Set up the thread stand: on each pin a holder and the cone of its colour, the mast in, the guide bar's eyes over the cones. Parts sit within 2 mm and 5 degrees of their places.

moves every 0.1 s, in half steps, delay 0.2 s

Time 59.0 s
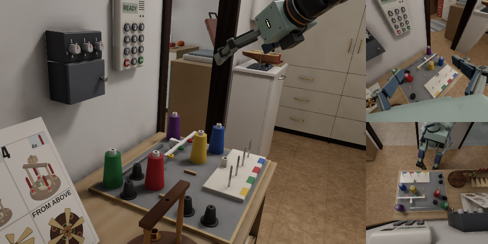C521 R536521433464556575583484553138e636438372

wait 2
Re501500511
hold
Re503500518
Re503502522
hold
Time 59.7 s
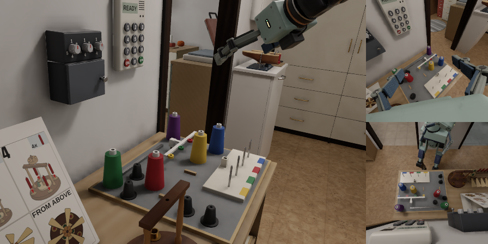C521 R536521432464556574583483553138e637438373

R500498500e502502520
Re501502524
Re501502524
Re501502524
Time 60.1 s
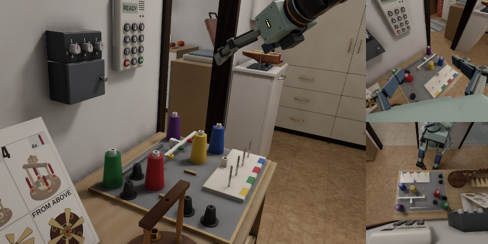C521 R536521432464556574583484553138e637438379

Re501502524
Re502504527
Re501506531
Re501506534
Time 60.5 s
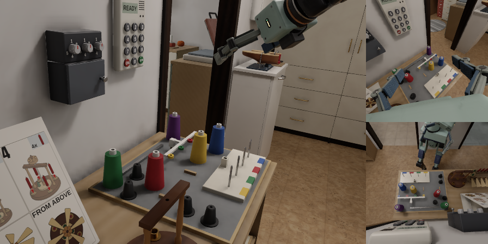C521 R536521432464556574583484553138e638439384

R500498500e500506538
Re501510544
Re498512547
Re498516554
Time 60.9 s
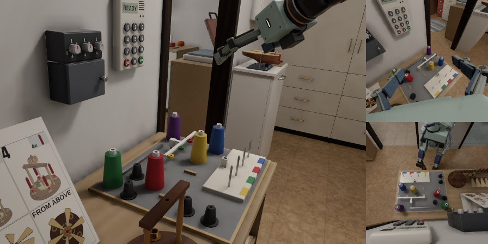C521 R536521432464557574583484553138e638440393

Re495520560
Re493524563
Re489528568
Re487532571
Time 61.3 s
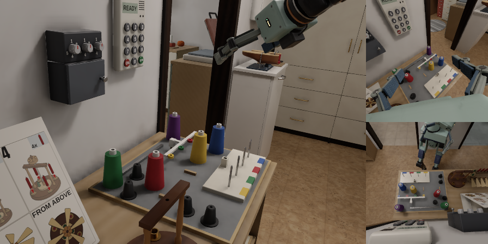C521 R536521432464557574583484553138e637443402

R500504500498504499460e480526551
R500512497495510496460e472506513
R498518493491518495460e463490483
R498524493483524492460e454486474
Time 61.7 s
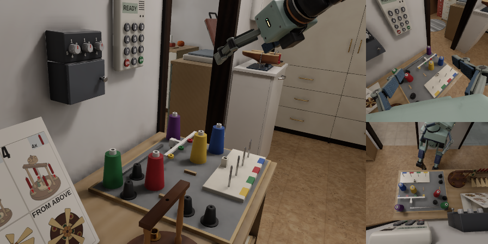C521 R536521433465557574584484552138e635449416

R498524493481526492460e452490480
R497522495482524493460e459498490
R498518496484520495464
R497516498485516496500
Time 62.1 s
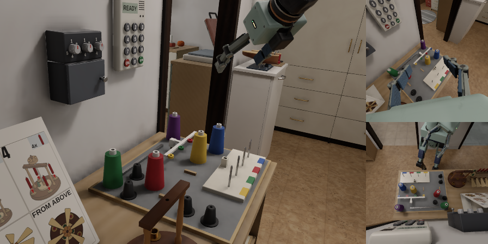C521 R536527431482568571591484538084e623447411

R497514498487514497500
R496512499487514497500
R496512499488512498500
R497512498488510498500
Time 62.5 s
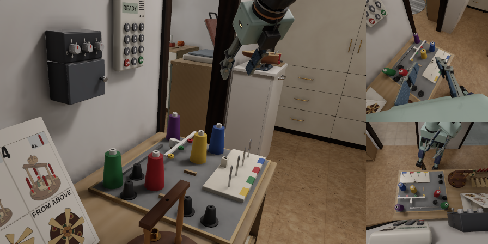C521 R535530430492575566595484529056e619448412

R497510498490508500500
R496510499490508500500
R496512499491508498500
R494514498490508500500
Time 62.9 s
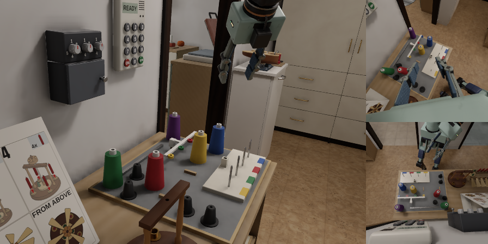C521 R534533430499581559597485522056e615451416

R491518498487508500500
R488524498484508500500
R484532498483504499500
R481536498484498500500
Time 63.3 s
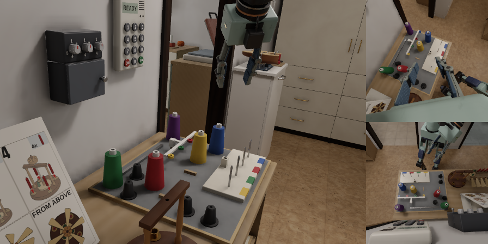C521 R533535430503585553598486517056e612453418

R477538500489492501500
R476536501493484502500
R476534501496480502500
R480532502498478503500
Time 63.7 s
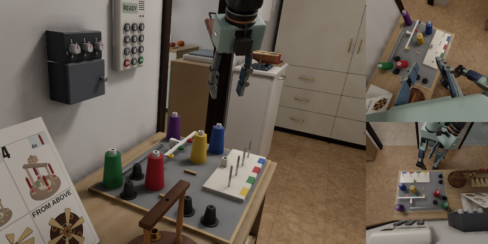C521 R529543429503590543597488519056e609458424

R482528501500478503500
R483524499503478502500
R483522499503478502500
R486522502502478504500
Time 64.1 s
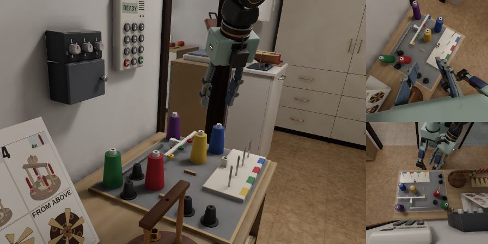C521 R524550430495591541593489535056e608462428

R489522501502480504500
R487522500505478504500
R488522498505478504500
R491520498503478505500
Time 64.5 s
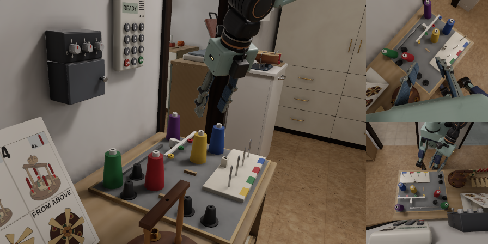C521 R521555430486590542587491549056e608464431

R491518498503480505500
R490520497503480505500
R493522497503478502500
R494522498502478504500
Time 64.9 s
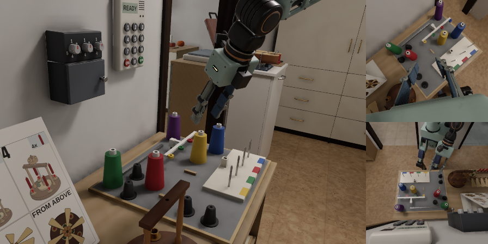C521 R519559429477588542578491562056e610465433

R495520496503478505500
R497518495503480505500
R498518496503480505500
R499520494503478505500
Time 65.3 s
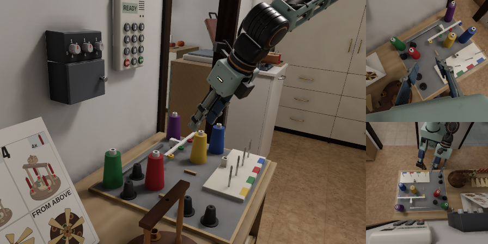C521 R517564429467586539567492574056e612467435

R499520494502478507500
R499520494501480506500
R502520494502480504500
R503518493503480505500e522518520
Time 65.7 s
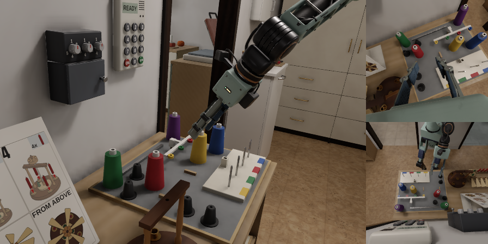C521 R517569427456583535554493584056e617469439

R503518493502480507500
R503518493501478506500
R505518491501478506500
R506518489499480507500
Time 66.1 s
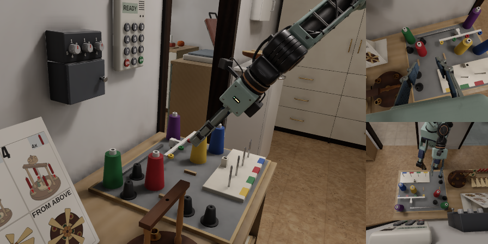C521 R517573426448580529541493591056e622473443

R506514492501484506500
R502506497
R498502499500498500500
R498500499
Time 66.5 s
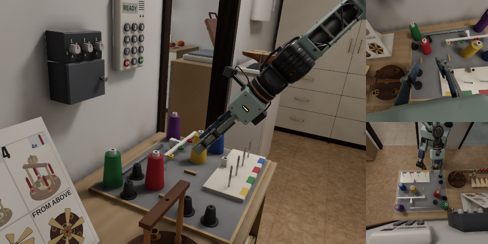C521 R518576424442578522529494596056e626477445

hold
R501504498499496502500
R505510494499486504500
R509516492501480506500
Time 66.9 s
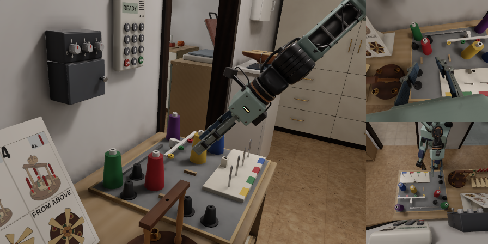C521 R518576424441578522528494596056e626477445

R509516492501480506500
R507516491499480507500
R509516489499478507500
R512514489498478506500
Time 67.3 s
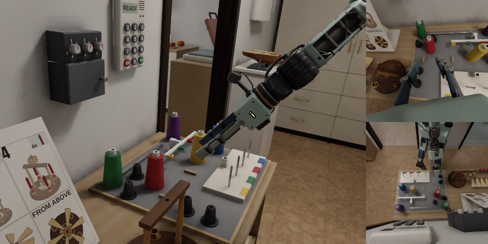C521 R520579423436576513514495599056e633482449

R512514489498480506500
R512514489498480506500
R512516489499480504500
R510514490499478504500
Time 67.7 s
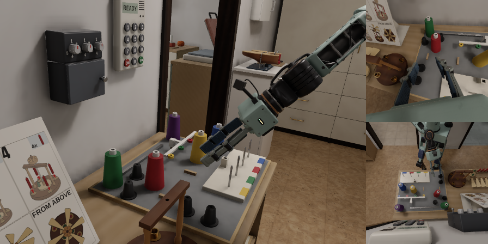C521 R522582420431572502499496600056e639487451

R510514490498478506500
R513514490498480506500
R513516487496480505500
R513516487496478505500
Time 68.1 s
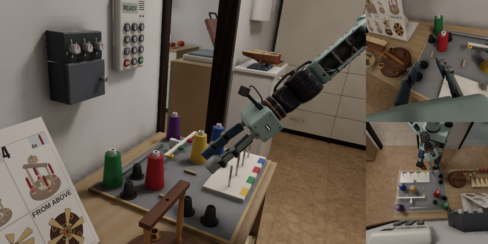C521 R524585418429570492485497599056e642488451

R513514490496478505500
R514516488496478505500
R513516487498478503500
R516520487498480503500
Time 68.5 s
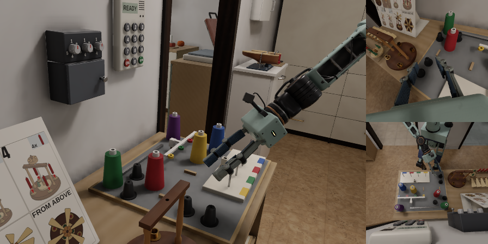C521 R527589415429566477467498595056e643488451

R518524484498478503500
R522528482498480503500
R523532480497484500500e487512507
R521534483497490500500e490518510
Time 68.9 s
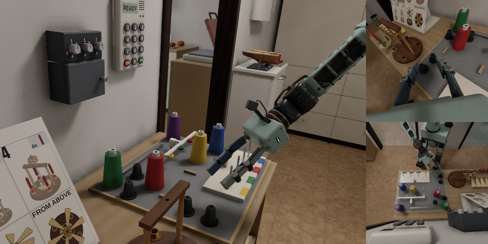C521 R530593413431564466454499589056e641489452

R517532485500494500500e498524512
R513526490
R508518493
R502510497
